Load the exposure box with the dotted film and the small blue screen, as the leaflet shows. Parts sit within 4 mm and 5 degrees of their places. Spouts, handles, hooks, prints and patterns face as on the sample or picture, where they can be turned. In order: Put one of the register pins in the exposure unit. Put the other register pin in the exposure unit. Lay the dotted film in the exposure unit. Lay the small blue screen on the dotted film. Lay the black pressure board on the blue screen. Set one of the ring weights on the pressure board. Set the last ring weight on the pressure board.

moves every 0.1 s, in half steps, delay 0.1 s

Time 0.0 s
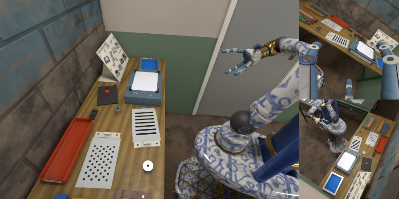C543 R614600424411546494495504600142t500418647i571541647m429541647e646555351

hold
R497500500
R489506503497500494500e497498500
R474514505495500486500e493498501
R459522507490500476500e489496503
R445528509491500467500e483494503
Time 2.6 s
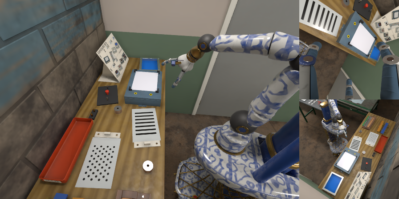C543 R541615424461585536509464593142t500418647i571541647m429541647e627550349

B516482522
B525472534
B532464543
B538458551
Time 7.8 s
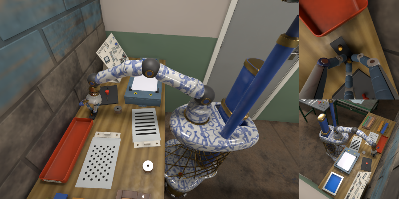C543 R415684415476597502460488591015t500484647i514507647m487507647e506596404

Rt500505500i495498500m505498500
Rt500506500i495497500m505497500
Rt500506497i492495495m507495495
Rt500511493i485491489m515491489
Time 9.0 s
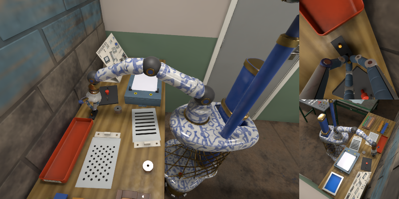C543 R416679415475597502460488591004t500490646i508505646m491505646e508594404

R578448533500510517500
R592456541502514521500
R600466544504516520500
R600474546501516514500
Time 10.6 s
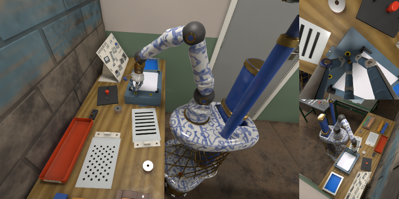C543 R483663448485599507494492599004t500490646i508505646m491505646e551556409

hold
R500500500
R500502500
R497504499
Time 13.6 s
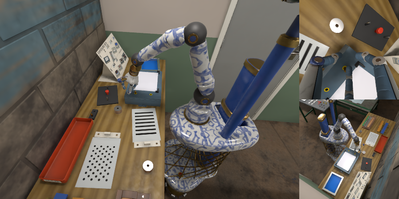C543 R469660438469594511488485598039t500472647i523513646m476514646e552555406

R408510438505482524500
R407514440503480514500
R407516440502480506500
R407520440499482498500
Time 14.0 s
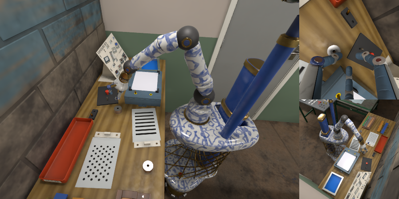C543 R451661427456589510479479596039t500472647i524514646m476514646e544559404

R405522439499482492500e424550498
R407524445500482485500
R410526448498484479500
R421526452498486479500
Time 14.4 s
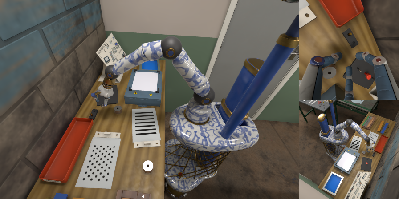C543 R430666413463593504464482591039t500472647i524514646m476514646e528569402

R432526460500488483500
R448524471499492487500
R462522481501494491500
R479514491
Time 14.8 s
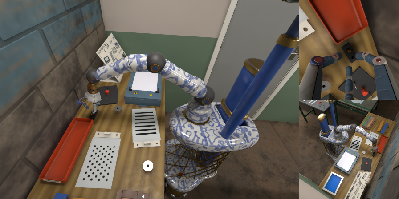C543 R417672405475597501455488588039t500472647i524514646m476514646e512587400

R494504496
R500498500498500501500
hold
hold
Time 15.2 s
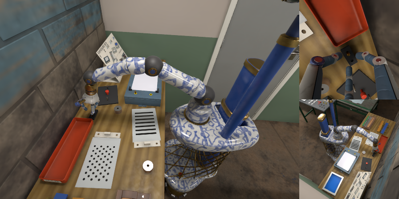C543 R415673404476597501454488588039t500472647i524514646m476514646e509591400

R500516500t500504499i498499500m502499500
R499532503t500506499i496498500m503498500
R495540504t500505500
R494538502t500504500i496498500m503498500
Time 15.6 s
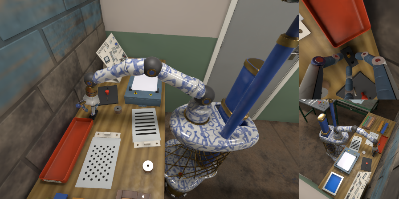C543 R415678405476597500454488588033t500476646i522513647m478513646e508592400

R494532500t500504500i496498500m504498500
R496522500t500505500i496498500
R498512501i496497500m504498500
Rt500504500i496497500m504498500
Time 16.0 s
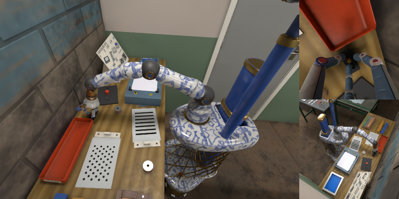C543 R414683405476597500454488588025t500481646i518511647m481511646e506596400

Rt500504500i496497500
Rt500504500i496498500m504498500
Rt500504500i495498500m504498500
Rt500504500i495498500m504498500
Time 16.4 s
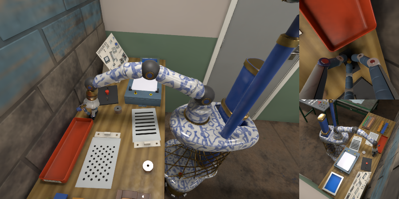C543 R414684405476597500454488588014t500486646i513507647m485509646e506597400

Rt500504500i495497500m504498500
Rt500504500i495497500m504498500
Rt500499500i499499499m504497500
Rt500504498i494496496m504497497
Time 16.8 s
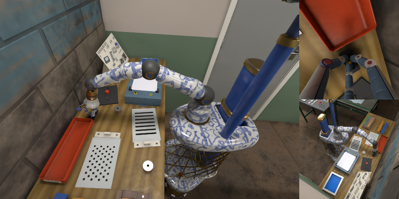C543 R414684405476597500454488588007t500489647i509506648m489507647e506597400

R500498500t500510494i487492491m511493492
R500482500t500515492i482490488m516491489
R505464502501502502500t500512494i486492491m513493492
R528454510500504506500
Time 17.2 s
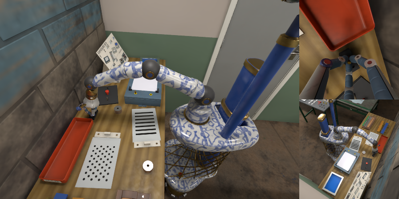C543 R414682405476597500454488588005t500490646i508505646m490506646e506596400

R553454520500506511500t500510495i487492492
R575456530500508517500
R590464535500512522500t500512493i485491490m514492491
R597470539501514523500t500514493i483490489m516491490
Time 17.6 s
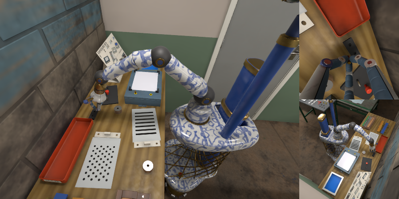C543 R425672410466594502460483590004t500490646i508505646m490506646e517580401

R600476540499516520500t500512493i485491490m514492491
R600480540499516513500t500510495i487492492m513493493
R597484539498516505500t500511494i486491491m513492492
R597486539497518499500t500513493i484490490m515491490
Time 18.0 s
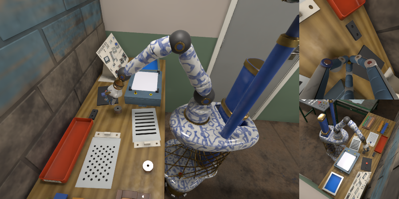C543 R445667418453588506473479594004t500490646i508505646m490506646e536563403

R597488539497518497500t500514492i483489488m517490488
R596488541499518496500t500515491i482489487m518489487
R596490541498518494500m518489488
R595492539497518493500
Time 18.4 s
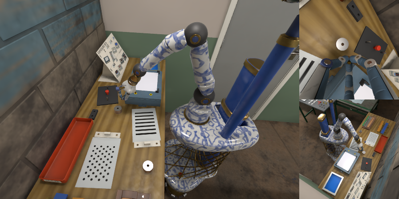C543 R466664427454588511486481597004t500491646i508505646m490506645e552555404

R595492539497518488500
R594494542497516482500
R592494541494516474500
R587496540492516469500
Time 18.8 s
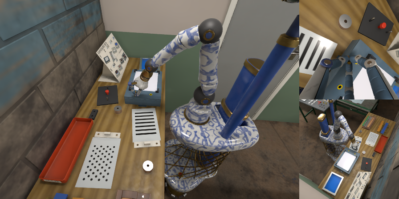C543 R483662434461591513495483598004t500491646i508505646m490506645e565551403

R581498536489514468500
R572502534491512471500
R563504529494508479500
R552508522497506486500
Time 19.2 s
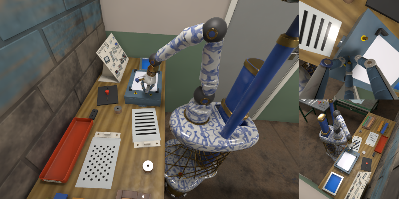C543 R503662442482598510503491600004t500491646i508505646m490506645e570550404

R537512517t500513493i485490490m515491491
R520510512t500511494i487492492m513492492
Rt500510495i488492493m512493493
hold
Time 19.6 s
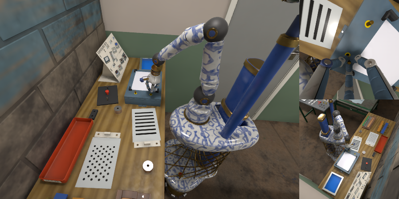C543 R510664445486599509505492600004t500491646i508505646m490506646e571550405

Ri488492492
hold
R499504498500500496500
R497508499501500493500
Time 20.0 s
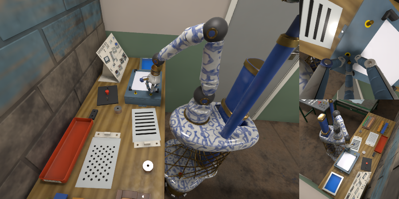C543 R510664445487599509505492600004t500490646i508505646m490506646e571550405

R497510499
R500510500501500497500
R500512500
R500512500
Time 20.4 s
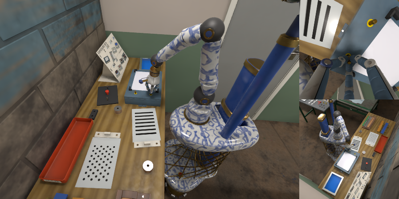C543 R510666445490599510504491599004t500490646i508505646m490506646e568551405

R500512500
R500510500
R500510500
hold
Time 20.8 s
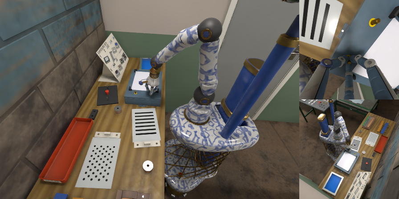C543 R509669445490599510504491599004t500490646i508505646m490506646e566551406

hold
Ri488493493
R500500500t500505497i494496497m506496497
R500502500t500499500i500499500m500500501
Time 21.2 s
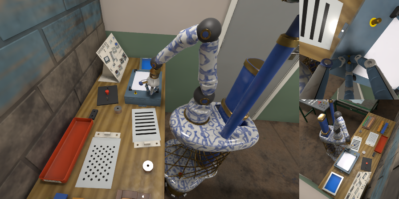C543 R509669445490599510504490599004t500490646i508505646m490506646e565551406

Ri501500500m499500500
Rt500499500i501501500m499501500
R500498500t500498499i502501499m498501499
R500494500t500497499i503502499m497502499
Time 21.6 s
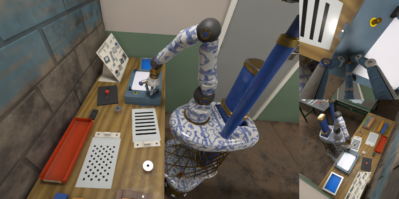C543 R509670445490599510504490599008t500488647i510505647m488507646e565551406

R496478495t500490500i509505500m492505500
R488464487t500486501i513508501m487507501
R469466465499500507500t500482501i516509501m484509501
R448480441499500513500t500486500i513508500
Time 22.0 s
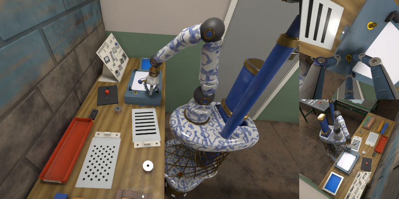C543 R508664443489599510504491599030t500477647i519511647m479512646e568551405

R435490425501498523500t500492500m494504500
R434496421502498532500i504502500
R437500424500498537500
R439504428498498538500
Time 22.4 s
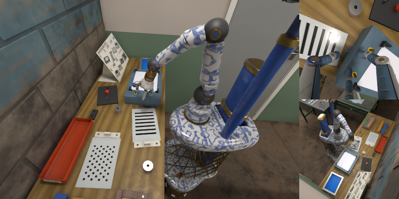C543 R494662427472595510505491599052t500466647i529517647m471517647e571550402

R436506426496496532500
R432508422492496523500
R429508419488496513500
R426510418488496507500
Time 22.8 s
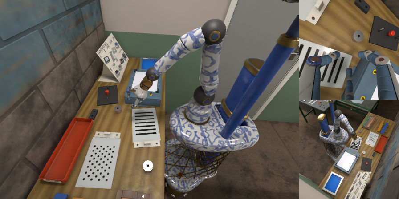C543 R481663414455589507505494600052t500466647i529517647m471517647e567551400

R426512418487496501500
R426514418489498494500
R428516421489498483500
R431516424491498473500
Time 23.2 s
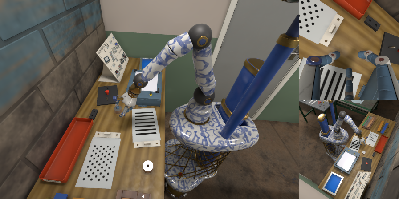C543 R464666394456590498503503600052t500466647i529517647m471517647e554554396

R437516435491496467500e412546486
R445518442492496464500e411554488
R448522450494498464500e409564487
R453526452495498465500
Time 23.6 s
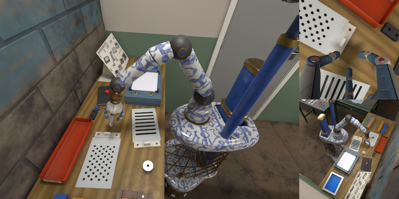C543 R452671380480598492502508600052t500466647i529517647m471517647e535564392

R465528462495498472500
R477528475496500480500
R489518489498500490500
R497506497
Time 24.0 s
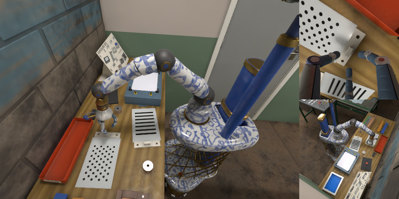C543 R446677373499599490503510599052t500466647i529517647m471517647e520578389

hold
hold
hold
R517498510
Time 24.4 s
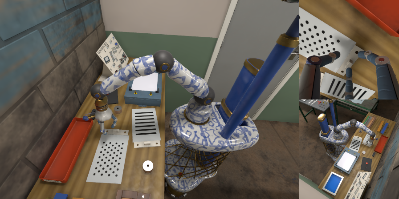C543 R446677373500599490503510599052t500466647i529517647m471517647e519579389

R533496519501502502500
R542494524
R539496523500502500500
R533502519499502498500
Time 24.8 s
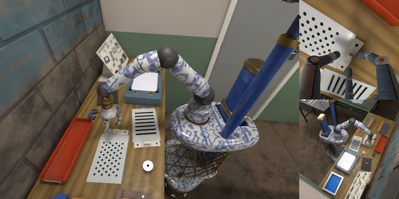C543 R452676377498599490504510599052t500466647i529517647m471517647e523574390

R525506514
R514506507
hold
hold
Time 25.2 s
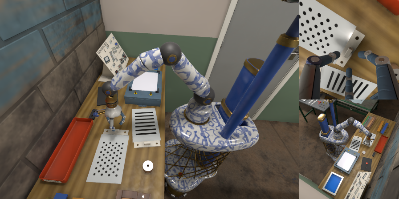C543 R457677379499599489505511599052t500466647i529517647m471517647e526571392

R499516498t500503500i497498500m502498500
R500534496t500509500i492496500m507496500
R500542496t500512500i489494500m510494500
R500540496t500512500i489494500m511494500
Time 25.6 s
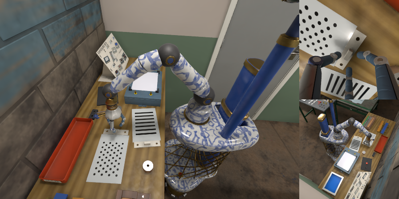C543 R457681379499599490505511599046t500469647i527515647m472516647e524573392

R501532497t500512500i489493500m511494500
R501524497t500504499i497498499m504498499
R499514498t500508497i490494495m510494495
R500506500t500516491i480488487m519488488
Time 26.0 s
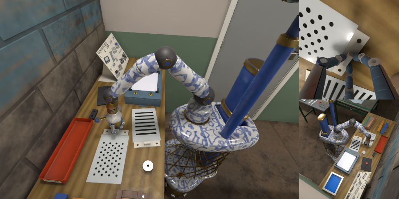C543 R457688378499599490505510599021t500482647i515510647m484510646e521575391

Rt500524486i471483479m528483480
Rt500524486
Rt500524486i481484483
Ri481484484
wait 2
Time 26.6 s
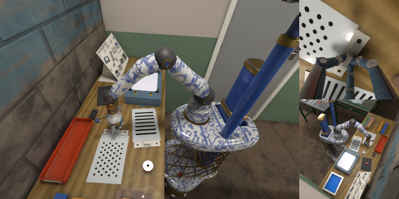C543 R457688378499599490505510599008t500483646i505508642m494508642e521576391

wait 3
R501480502
R503460507497500499500
R509446529492500501500
R515444554487498501500
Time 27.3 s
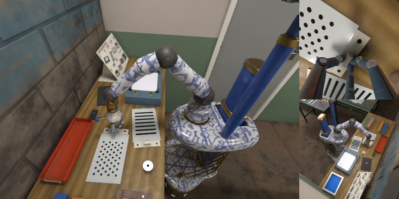C543 R457685378499599489505511599008t500483646i505508642m494508642e523574391

R509450572485490500500
R497462572487480499500
R483470569491470499500
R477474561493464499500
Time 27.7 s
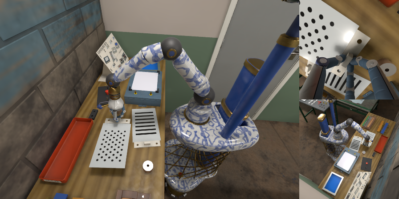C543 R458675391500598481497519598008t500483646i504508642m494508642e527569402

R472476554497462499500
R472476548497462499500
R473478541500460500500
R473478539500460500500
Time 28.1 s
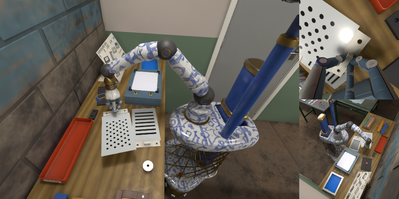C543 R453669403506598479471522593008t500483646i504508642m494508642e523574408

R473480535500460500500
R475482529498462501500
R478482526498462501500
R479482523499462498500
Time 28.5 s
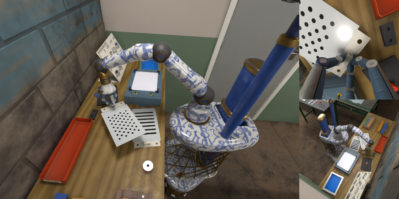C543 R448665411512598482446521581008t500483646i504508642m494508642e518580412

R481484518499462498500
R484486515500460500500
R488486513500460500500
R488486509500462500500
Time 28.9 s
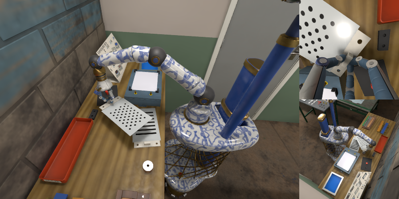C543 R444662415517598486425521562008t500483646i504508642m494508642e513586414

R490488506497462499500
R496488506499462498500
R498488505500462500500
R501488504500462500500
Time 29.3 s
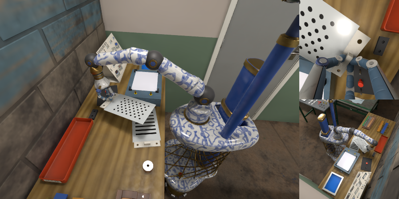C543 R442659417520598491410522538008t500483646i504508642m494508642e511591413

R505488502499462498500
R509488501499460498500
R511490500500460500500
R515490500500462500500
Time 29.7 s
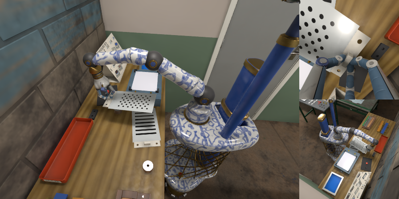C543 R443657418521598497404522515008t500483646i504508642m494508642e511590412

R518490501499462498500
R522490502499462498500
R526490500501460497500
R529490503501460497500
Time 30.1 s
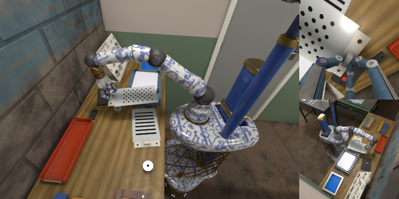C543 R446655418521598503404521484008t500483646i504508642m494508642e514585412

R532492504499460498500
R535492507500462500500
R540492508500462500500
R542492509499462498500e543462511
